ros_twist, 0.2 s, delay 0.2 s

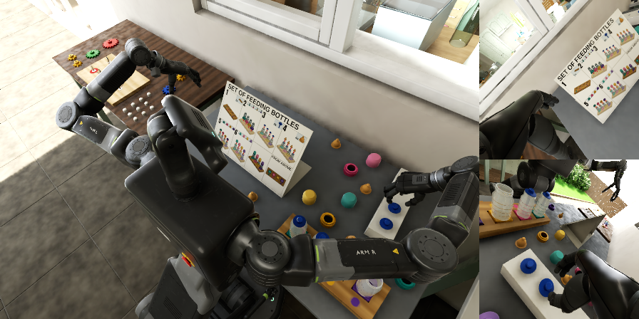R 497 -384 119, -1 0 -100, -34 94 0, 37, tips 15 21 125, 24 73 125, 7 73 125, -10 40 66, -22 39 59. L 331 433 292, 0 -1 -100, -94 34 0, 96, tips 15 12 123, 21 -106 124, 4 -106 125, -13 -107 122, -28 -104 102. Base. Camera -105 -338 974, 38 45 -81, 67 -74 -10

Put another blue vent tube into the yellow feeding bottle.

right_twist: {linear: {x: -0.001, y: -0.001, z: -0.003}, angular: {x: 0.00, y: 0.00, z: 0.00}}
right_gripper: {position: 0.037}
right_thumb: {thumb_x: 0.000, thumb_y: 0.000, thumb_z: 0.000}
right_index: {index_x: 0.000, index_y: 0.000, index_z: 0.000}
right_middle: {middle_x: 0.000, middle_y: 0.000, middle_z: 0.000}
right_ring: {ring_x: 0.000, ring_y: 0.000, ring_z: 0.000}
right_little: {little_x: 0.000, little_y: 0.000, little_z: 0.000}
left_twist: {linear: {x: 0.000, y: 0.000, z: 0.000}, angular: {x: 0.00, y: 0.00, z: 0.00}}
left_gripper: {position: 0.096}
left_thumb: {thumb_x: 0.000, thumb_y: 0.000, thumb_z: 0.000}
left_index: {index_x: 0.000, index_y: 0.000, index_z: 0.000}
left_middle: {middle_x: 0.000, middle_y: 0.000, middle_z: 0.000}
left_ring: {ring_x: 0.000, ring_y: 0.000, ring_z: 0.000}
left_little: {little_x: 0.000, little_y: 0.000, little_z: 0.000}
cmd_vel: {linear: {x: 0.000, y: 0.000}, angular: {z: 0.00}}
